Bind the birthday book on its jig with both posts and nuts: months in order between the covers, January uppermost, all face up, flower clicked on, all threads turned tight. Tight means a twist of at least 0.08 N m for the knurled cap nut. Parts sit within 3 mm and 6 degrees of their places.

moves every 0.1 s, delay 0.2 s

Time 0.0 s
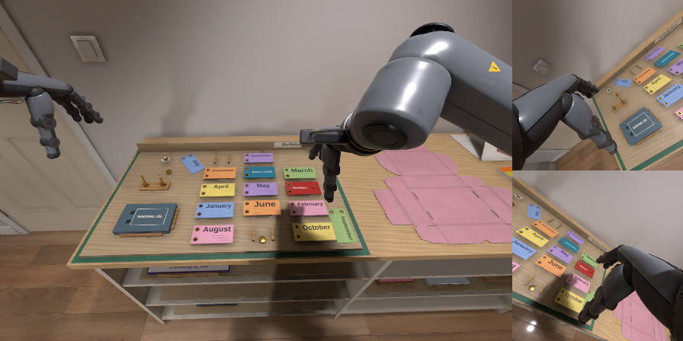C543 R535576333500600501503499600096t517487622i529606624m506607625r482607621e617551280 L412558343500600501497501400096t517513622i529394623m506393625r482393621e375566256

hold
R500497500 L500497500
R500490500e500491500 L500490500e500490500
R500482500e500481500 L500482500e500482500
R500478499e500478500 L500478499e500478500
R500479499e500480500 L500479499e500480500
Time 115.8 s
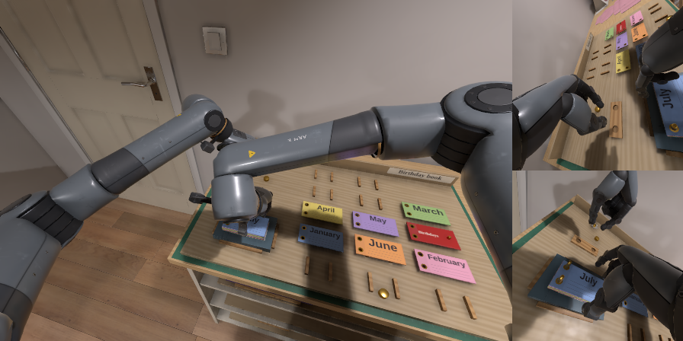C543 R499619337500600500541500591063t517497622i528598625m506555608r487540567e570536310 L494608371500600500403500475007t517471623i525437625m506456575r487460567e412577302

Rt500497499i500502499m500520500
hold
Ri500501500
hold
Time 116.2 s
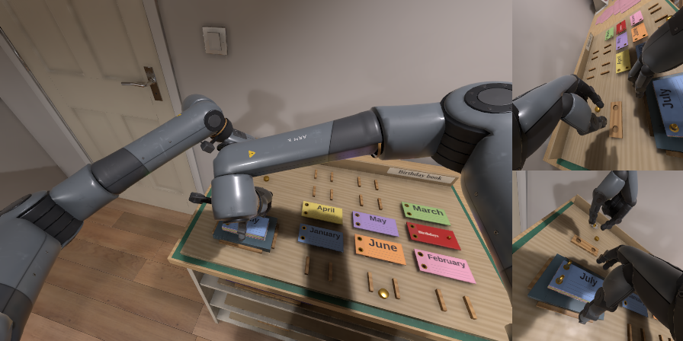C543 R499619337500600500541500591096t517488622i529606623m506605625r487540567e570536310 L494608371500600500403500475007t517471623i525437625m506456575r487460567e412577302

hold
R500500500
Rt500504501i500496501m500499500
R505500499t500513502i499488502m500493500
R513500498t500518501i498484501m500488500
R526500495500499500500t500515501i499486500m500488500
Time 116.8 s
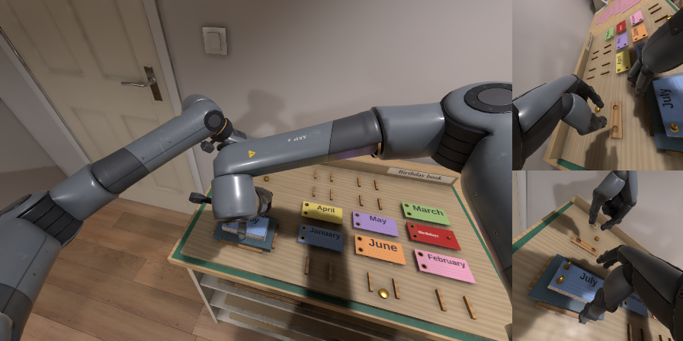C543 R499619337500600500541500591096t517489622i529604624m506607624r487540567e570536310 L494608371500600500403500475007t517471623i525437625m506456575r487460567e412577302

R539501493500498500500t500505500i500496500m500488500
R548501491500498500500t500503500i500496500m500495500
R553500491500498500500m500495500
R554500490500497500500t500504500i500499500m500500501
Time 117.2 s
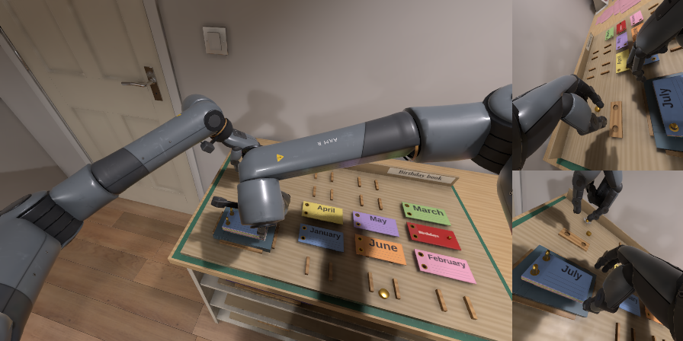C543 R509619335500600500540500592070t517505624i527589624m506594624r487540567e580534307 L494608371500600500403500475007t517471623i525437625m506456575r487460567e412577302

R554501490500496500500t500507500i500498500m500497500r500500499
R554501490500496499500t500499500i500499500m500497500r500499500
R554501490500497499500t500498500i500499500r500500501e542492450
R554500491500497500500r500500501e538493443
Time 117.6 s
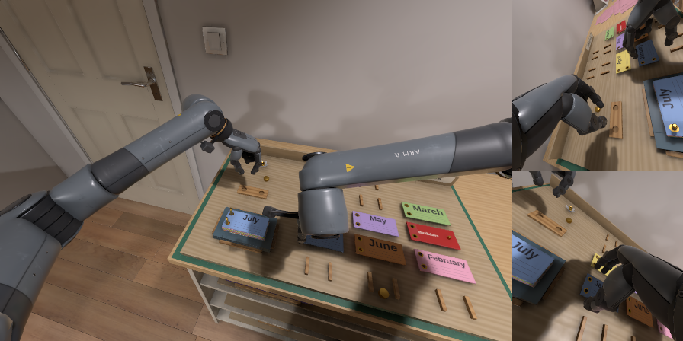C543 R532620330499600500535500594064t517508624i527588625m506590625r487540567e602530292 L494608371500600500403500475007t517471623i525437625m506456575r487460567e412577302

R554500491500497500500
R555500490500497500500
R554500490500497499500
R551503491500498499500
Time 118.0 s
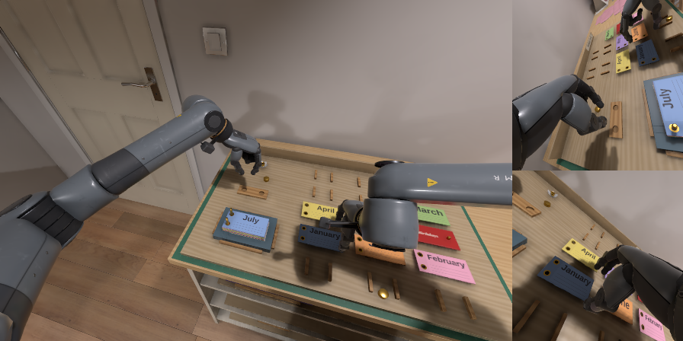C543 R559620325499600500529500596064t517506624i527587625m506587625r487540567e619528268 L494609371500600500403500475007t517471623i525437625m506456575r487460567e412577302

R545506493500499500500
R531509496500499500500
R515513498
R505511499
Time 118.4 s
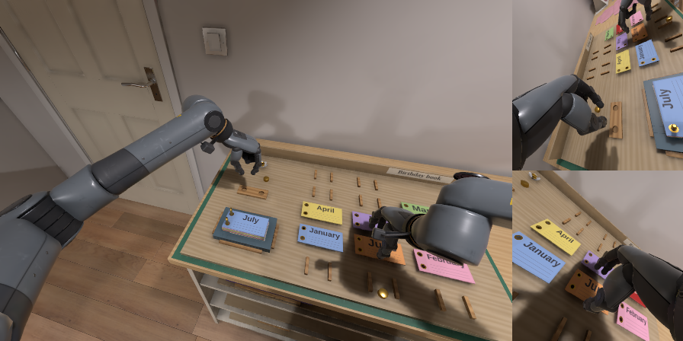C543 R578622322500600500527500596064t517506624i527587625m506587625r487540567e625530241 L494608371500600500403500475007t517471623i525437625m506456575r487460567e411577302

hold
hold
hold
hold
